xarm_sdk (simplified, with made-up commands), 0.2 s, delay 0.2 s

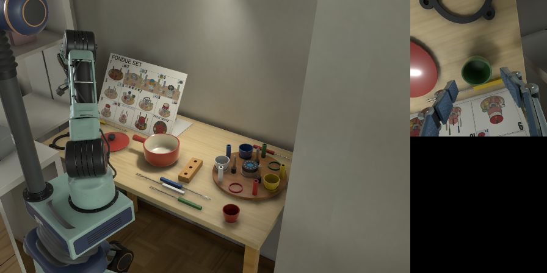R 352 532 81, 20 4 -98, -17 99 0, 77. Base. Camera -423 -888 997, 61 57 -56, 69 -72 1
arm.set_servo_cartesian([351.6, 532.1, 80.8, 179.8, 11.8, -170.3])
arm.set_gripper_position(476)
base.move(0.0, 0.0, 0.0)

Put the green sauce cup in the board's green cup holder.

arm.set_servo_cartesian([352.2, 531.1, 74.5, 179.5, 11.8, -170.4])
base.move(0.0, -0.1, 0.0)
